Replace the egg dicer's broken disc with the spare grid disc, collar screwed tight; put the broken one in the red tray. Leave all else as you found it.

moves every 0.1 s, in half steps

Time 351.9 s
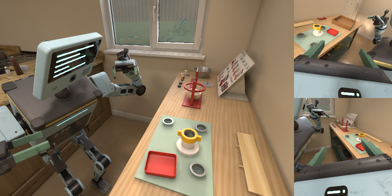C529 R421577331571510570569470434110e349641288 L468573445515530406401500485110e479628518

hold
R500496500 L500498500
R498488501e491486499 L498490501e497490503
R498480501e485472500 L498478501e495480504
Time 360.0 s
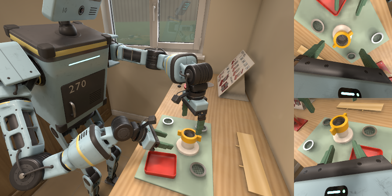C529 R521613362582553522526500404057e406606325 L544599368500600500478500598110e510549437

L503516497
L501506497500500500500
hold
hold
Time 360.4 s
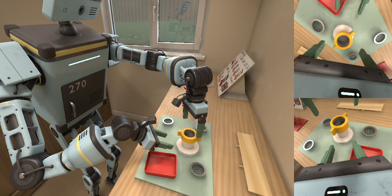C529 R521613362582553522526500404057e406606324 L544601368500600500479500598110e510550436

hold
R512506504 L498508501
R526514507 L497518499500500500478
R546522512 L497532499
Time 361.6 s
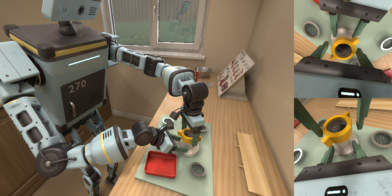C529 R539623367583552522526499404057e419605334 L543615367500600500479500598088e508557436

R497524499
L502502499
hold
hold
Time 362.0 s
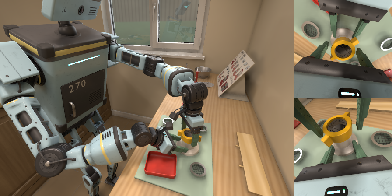C529 R539623367583551522526499404057e418606334 L543615368500600500478500598088e508557436

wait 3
L504498499
L506498498
hold
hold
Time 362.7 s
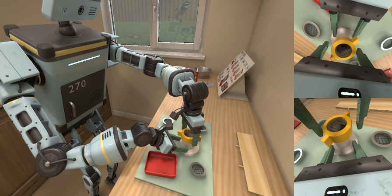C529 R539623367583551522526499404057e418606334 L543615367500600500479500598088e508557435

hold
L505500502
L506500504500500500471
hold
hold
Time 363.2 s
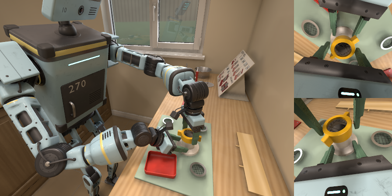C529 R539623367583551522526499404057e418606334 L544614368500600500478500598080e508557436

hold
hold
L502502499
L502502499500492500500
L502502499498452501500
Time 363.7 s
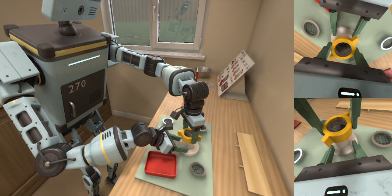C529 R539623367583551522526499404057e418606334 L544614368500600500477500597068e508557436

L502502499498406501500
L502500499497386499500
L502500499496384500500
L503500497495384498500
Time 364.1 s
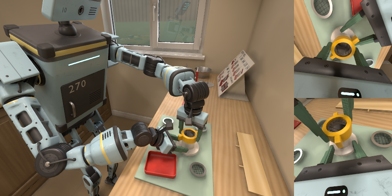C529 R539623367583551522526499404057e418606334 L544614368499600501415499552068e508557435

L503500497497386497500
L503500497497386497500
L503500497496386495500
L506500498496384495500
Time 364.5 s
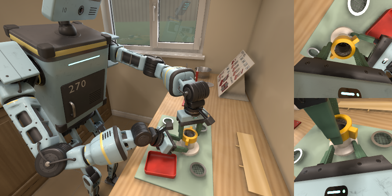C529 R539623367583551522526499404057e418606334 L543614368499600500405499467068e508558436

L506500498497386497500
L506500498499386496500
L506500498499384496500e497510497
L506500498499386498500
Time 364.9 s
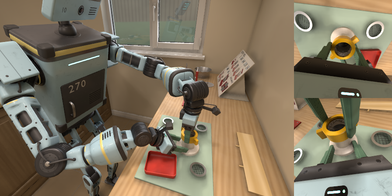C529 R538623367583551522526499404057e418606334 L543614368499600500465500406068e508559436

L506500498499386498500
L506500498497384499500
L506500500497384499500
L506500500497384499500
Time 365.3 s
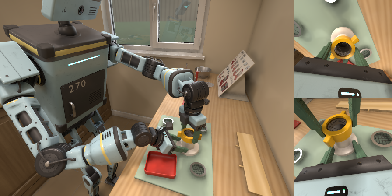C529 R539623367583551523526499404057e418606334 L543614368499600501550501413068e507560435

L506500500497386497500
L506498500497386497500
L506500500497392497510
L506500498497432497509
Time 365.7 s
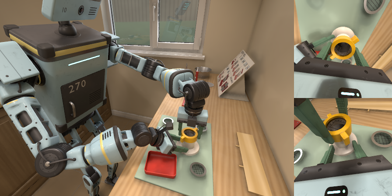C529 R539623367583551523526500404057e418606334 L544614368498600501598502481069e506561434

hold
hold
L502502499499508498533
L502502499502548499500
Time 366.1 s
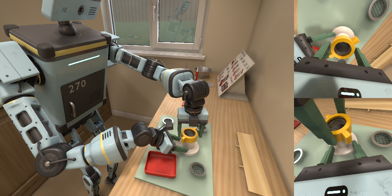C529 R539623367583551523526500404057e418606334 L544614368500600500599500488079e507561435

L502502499503594501500
L501502497503612501500
L502502499502614499500
L502502499503616501500
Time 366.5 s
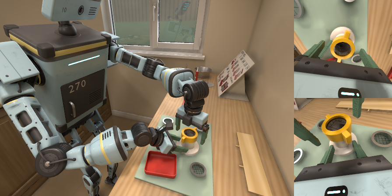C529 R539623367583551523526500404057e418606334 L544614368500600500562500421110e507560435

L502502499503614501500
L502502499503614501500
L502502499503614501500
L502502499502614499500
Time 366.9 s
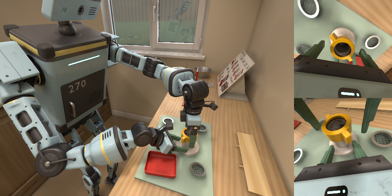C529 R539623367583551523526500404057e418606334 L544614368500600500479500402110e508559435

L504500499502614499500e501502504
L504500500503614501500
L502502499503614501500
L502502499503616501500
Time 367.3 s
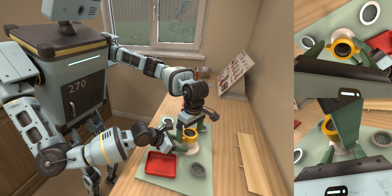C529 R539623367583551523526500404057e418606334 L544614368500600500411500454110e508558436

L502502499503614501500
L502502499503614501500
L502502499503614501474
L502502499503614501500
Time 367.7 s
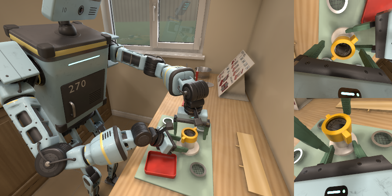C529 R539623367583551523526500404057e418606334 L544614368500600500408500539103e508557436

L502502499503614501500
L502502499503614501500
L502502499503608501500
L502502499500566500500
